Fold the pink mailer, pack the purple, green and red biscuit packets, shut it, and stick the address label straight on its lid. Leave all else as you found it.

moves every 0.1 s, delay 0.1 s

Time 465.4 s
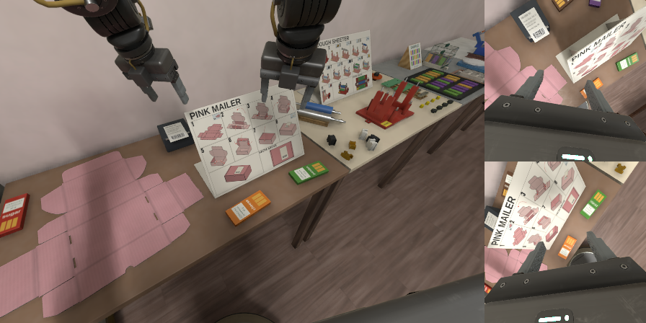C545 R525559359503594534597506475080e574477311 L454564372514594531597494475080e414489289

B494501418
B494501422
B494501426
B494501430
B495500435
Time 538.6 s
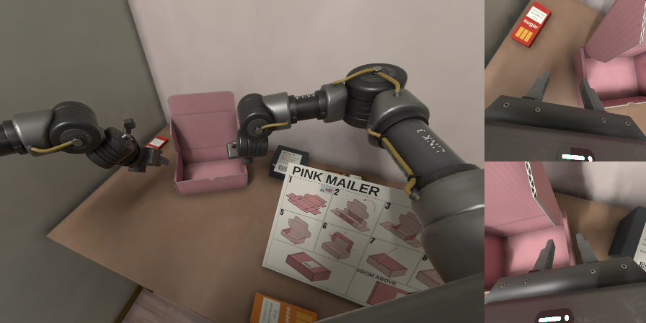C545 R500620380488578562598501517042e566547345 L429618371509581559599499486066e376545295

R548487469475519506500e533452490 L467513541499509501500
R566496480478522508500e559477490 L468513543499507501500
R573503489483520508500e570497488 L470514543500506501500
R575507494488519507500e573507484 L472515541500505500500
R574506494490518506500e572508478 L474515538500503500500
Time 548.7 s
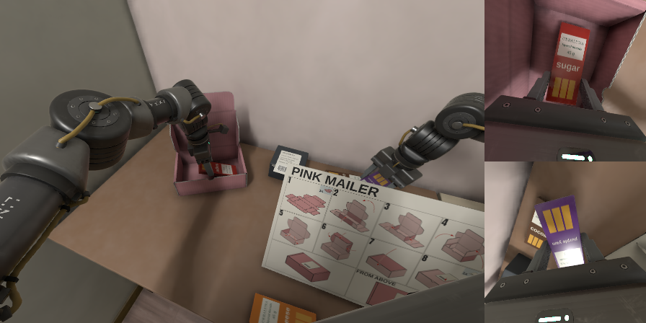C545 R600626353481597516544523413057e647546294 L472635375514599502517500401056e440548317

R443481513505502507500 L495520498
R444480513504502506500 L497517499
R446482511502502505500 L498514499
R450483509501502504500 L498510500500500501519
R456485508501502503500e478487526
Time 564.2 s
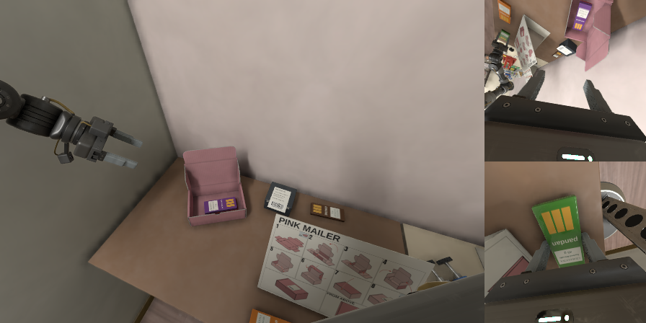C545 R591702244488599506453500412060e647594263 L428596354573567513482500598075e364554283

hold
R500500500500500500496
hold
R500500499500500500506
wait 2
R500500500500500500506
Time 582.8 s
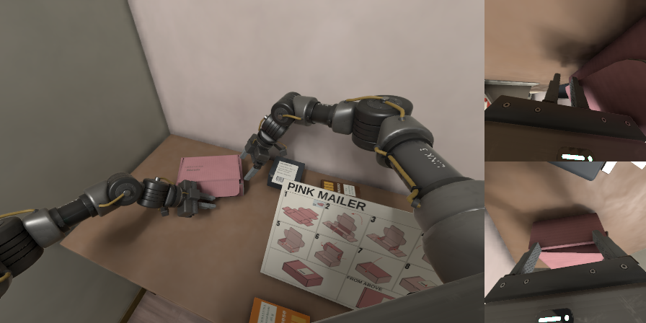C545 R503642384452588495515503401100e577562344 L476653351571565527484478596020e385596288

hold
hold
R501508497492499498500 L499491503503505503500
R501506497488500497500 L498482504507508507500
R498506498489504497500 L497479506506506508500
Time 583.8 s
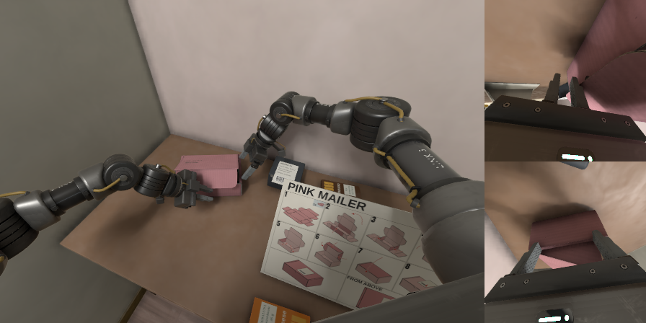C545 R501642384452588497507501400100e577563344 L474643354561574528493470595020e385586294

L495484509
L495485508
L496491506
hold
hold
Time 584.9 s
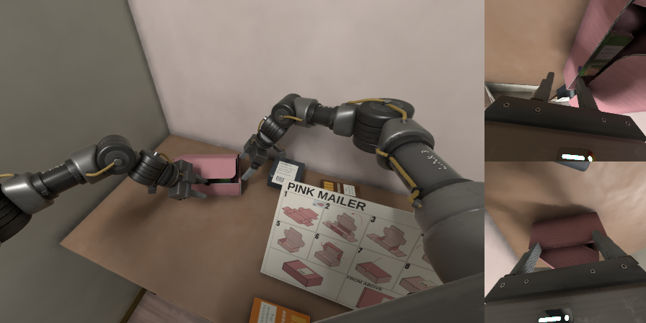C545 R501642384451587499507503400100e578564344 L469637354552581528496470595050e384578298

L488510503499498505500
L492509508
L495509511
L498510510500500501500
R502509497 L500511507
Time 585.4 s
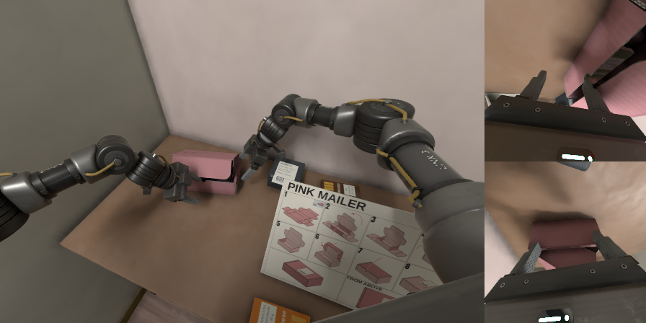C545 R501642384451587499507503400100e578564344 L463641355546584528496470595070e384578298

L501511504
L501511502e502502500
L500508501
hold
hold
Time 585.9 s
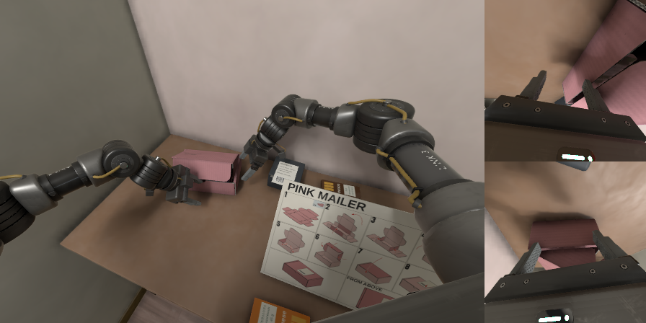C545 R501643384451587499507503400100e578564344 L463646357546584528496470595070e386579298

hold
R502507498490500498500 L497500499500507500500
R501504498485500498500 L493499496500513500500
R499505498487504491500 L492498496499513500500
R496508498492508483500 L494500498499509500500
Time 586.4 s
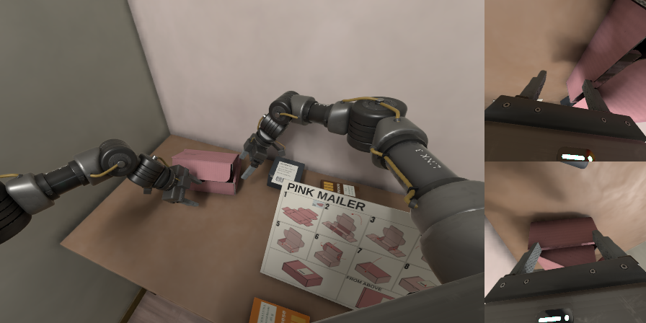C545 R501642384452587492507494400099e574563345 L462645355549584523507470595070e384578298

R495509498494510478500 L497500500
R494510498495510477500
R495511498497509480500
R496512498499506485500
R499514497502503491500
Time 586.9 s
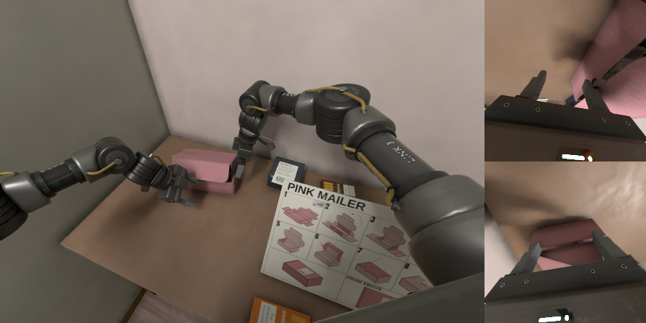C545 R498641385481598497489494401099e554557345 L461645355550584520512470595070e384577298

R501515497504501496500
R502515496
R502514497
hold
R501514498499500498500
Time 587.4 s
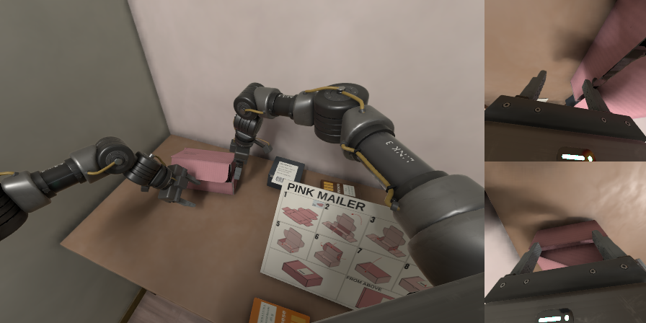C545 R498642384485599503486501401099e553556345 L460645355550584520512470595070e384577298

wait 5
L500502502
hold
hold
R501511498493499499500 L499501502500503500500
R501509498488500500500 L497499501500505500500
R500509499490503500500 L497498502
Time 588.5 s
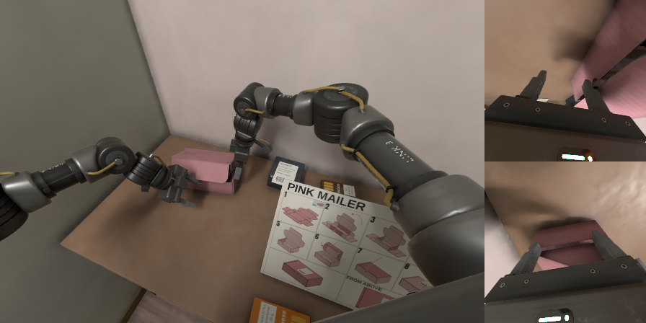C545 R497642384485599501486499401100e552556345 L460645355550584520513470594070e384577298

R499511498495505499500 L497499503
R500515498501504498500 L498499504
R501516497505502497500 L498498505499500500500
R502515497503500498500 L496497510
L494497515
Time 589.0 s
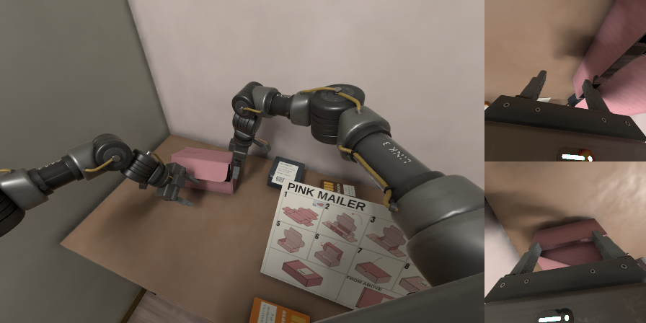C545 R497642385485599504481501402098e552557345 L459643355551584518516470594070e384575298

L493499519
L494500520
L496502520
L498503518
L500507514
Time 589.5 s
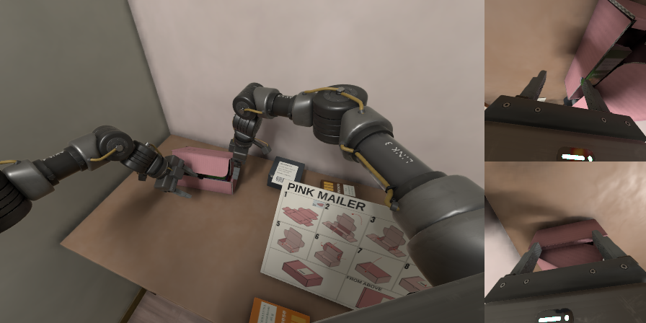C545 R497642384485599503481500402099e552557345 L457642363551584518517470594070e387573301

L501509510
L500512505
L500512502
hold
L499505502
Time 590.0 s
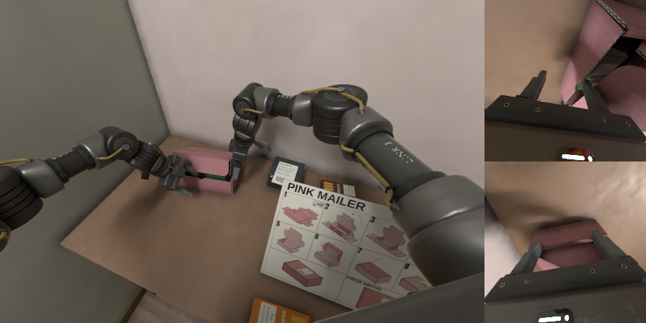C545 R497642384485599503481500402099e552557345 L457645366551584518517470594070e390575303

hold
hold
L500502502
R503504500499500498500
R505487502499502499500
R506467507500502502500e513476502
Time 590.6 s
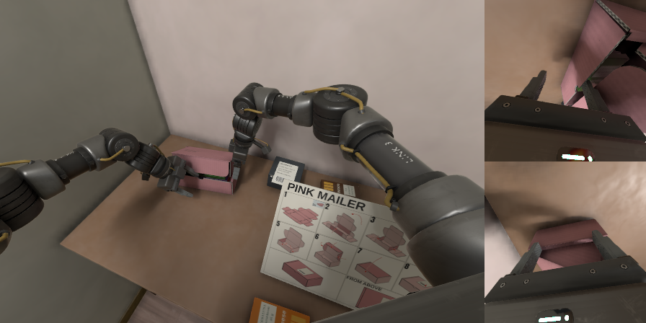C545 R497642384485599503481500402099e552557345 L457646366551584518516470594070e390575302

R506449512501501505500
R501448513502500506500
R490457515501500507500
R478474515501500506500
R467491513
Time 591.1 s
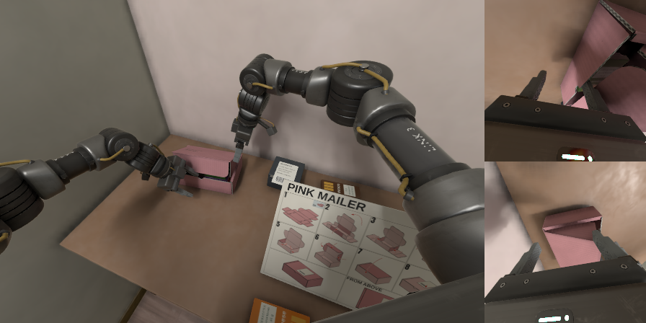C545 R497622389478597505479500402100e557545345 L456646366551584518516470594070e390575302

R466507508
R475517503
R487523498
R495523495
R498519494
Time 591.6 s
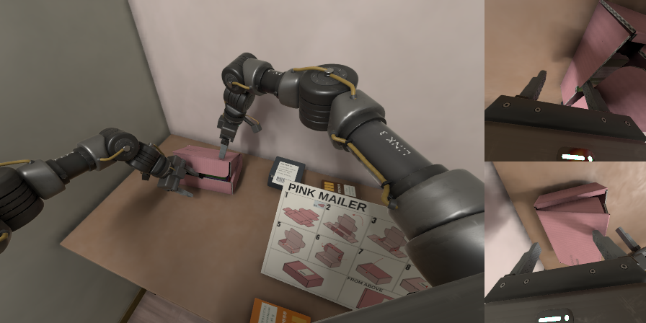C545 R485624392475597505479500402100e542547343 L457646365551584518516470594070e391575302

hold
hold
hold
R500502500
L501499500502500499500
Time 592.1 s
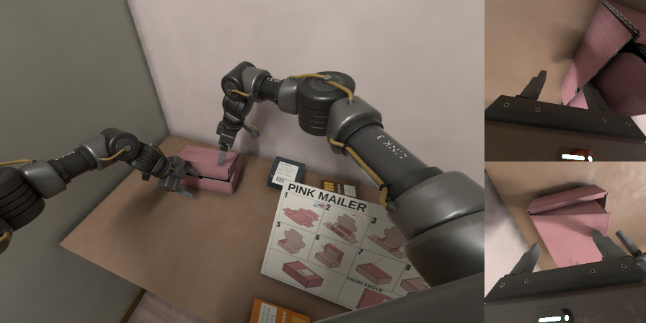C545 R484628390475597504479499402100e543550343 L457647365550585517516471594070e391575302

R500505499 L501499502506502499500
R500508498 L500500504511504498500
R500509498 L500501505519503496500
R500507498 L500502504525501494500
R500506498 L500500500526500494500
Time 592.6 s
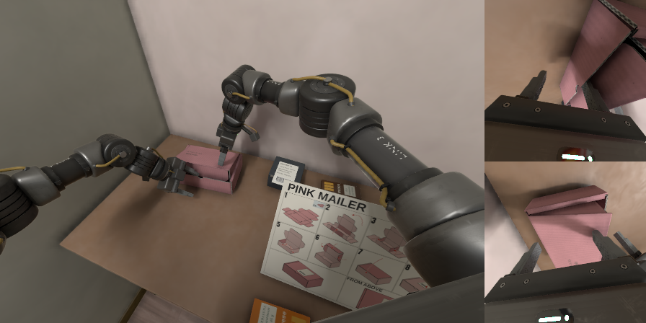C545 R484630390475597505479499402100e543551343 L457647367553580527519458589070e386578298

R500505499 L499497498523500495500
R500507499 L498490493516500497500e480510477
R501510498 L498484489508500498500
R501515497 L499479483504500499500
R501519497 L502477480
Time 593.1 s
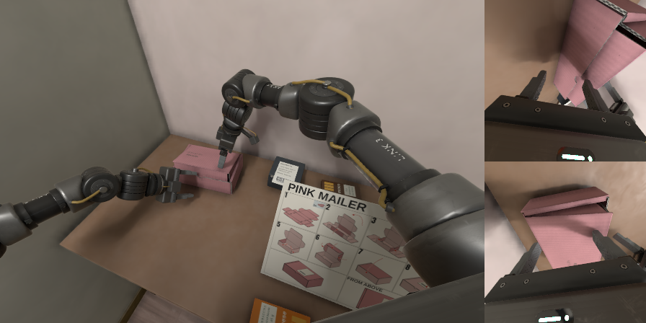C545 R484634389475597505479500402100e544554343 L456643364559563551515430570070e373586283

R499520498 L507479480503500499500
R500518499 L511483483504500499500
R500513500 L509491488
R500509500 L504497495501500500500
R500506500
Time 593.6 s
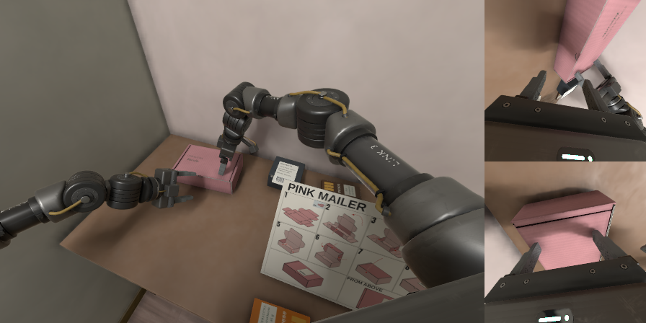C545 R484641388475597505479500402099e543558343 L459634356559560554514427567070e369585280

hold
hold
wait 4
L500500501
hold
hold
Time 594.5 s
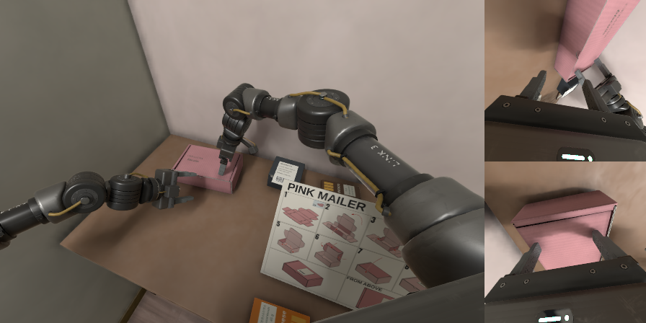C545 R484641389475597507479502402099e544559343 L460634356559560554514427566070e369585280

hold
R504489499498498500500 L514493498501501500460
R507474499499495498500 L530485496503502500460
R511465502505482492500 L547483496506504501460
R513469504510469485460e482463496 L555486498509506502460e528507524
R512476507513462480460 L559490501511507502472e534511525
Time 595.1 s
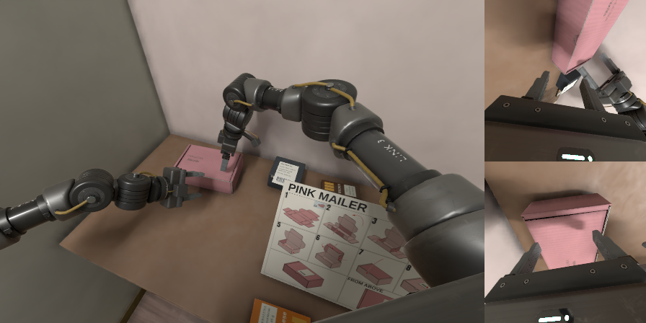C545 R486634388479598507489504401100e545552343 L470630354560558555516424563052e373585284

R509482509513461479460 L557493503512507501500e536512523
R509487510513461479460 L557495504512507501500
R509488511514460480460 L558495504512507502500
R509489511514460480460 L559495504513506502500
R509488510514461480472 L559495504513506502500
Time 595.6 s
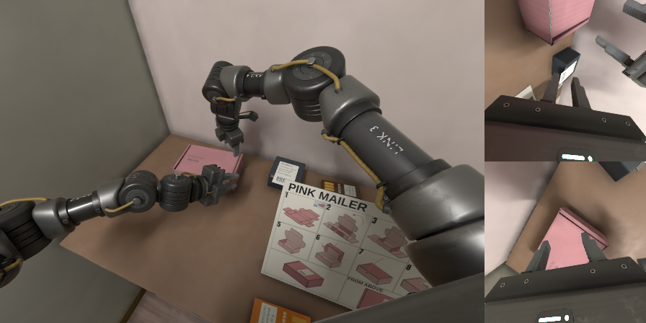C545 R491624393504597524557518420054e535538340 L499626356566549557525414544024e392591295

R506489510513463481500 L555496504511505502500
R505490509512466482500e505488499 L549499503509504502500e541507512
R504492508510472485500e509497502 L539504502506503501500e534506508
R503493506508478489500e510499503 L529508502e526507504
R502496503504487494500e507499502 L516507501e515505501
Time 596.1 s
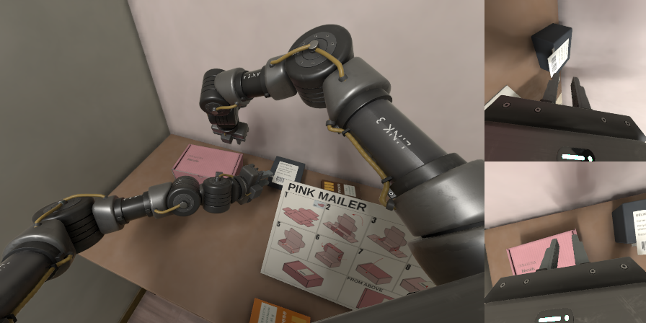C545 R495619398510586551597503475026e536531339 L526626358569541560531409526024e415597302

R500498501
hold
hold
hold
hold
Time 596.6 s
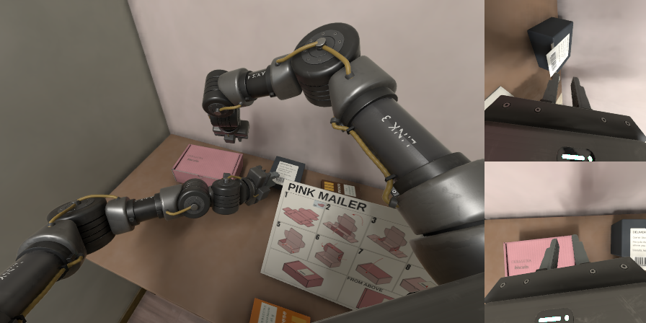C545 R495618398509584553599500483026e538531339 L529627358569540560531409526024e417598302

hold
R501500499 L500500499
hold
L501500499
hold
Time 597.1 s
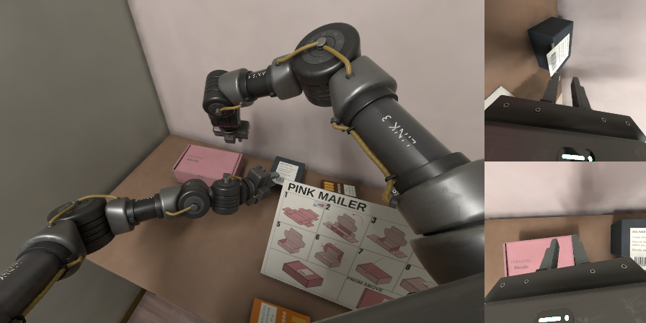C545 R495618398509584553598500483026e538531339 L529627358569540560531409526024e417598302

hold
hold
L500510500503500495500
L501521502507499491500
L502532504510499488500
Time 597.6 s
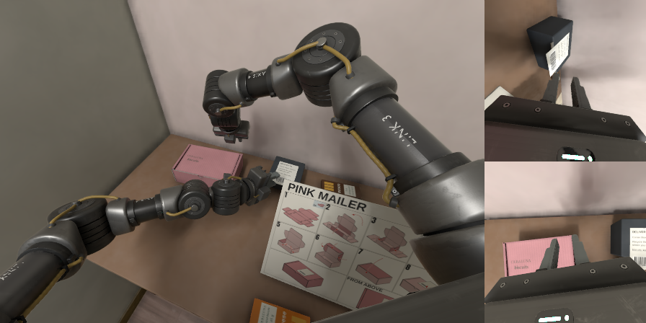C545 R495618398509584553598500483026e538531339 L529628358570538560529408525024e417600301

L505532507511499488500
R501500500 L512525511507499492500
L519514516503499496500
L520504517
L515502512500500500500
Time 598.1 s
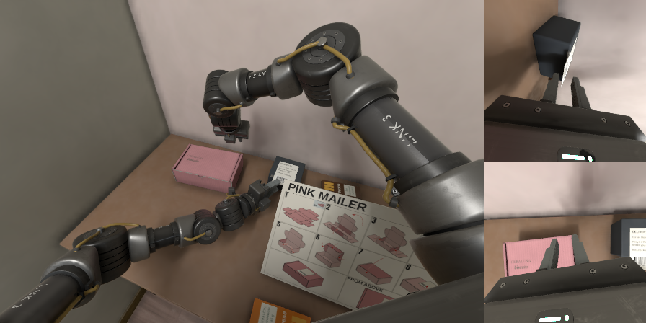C545 R495618398509584553598500483026e538531340 L534641363574519565514402513024e426613293

L507500506
L502500502
hold
L500500500500500500476
L500500500
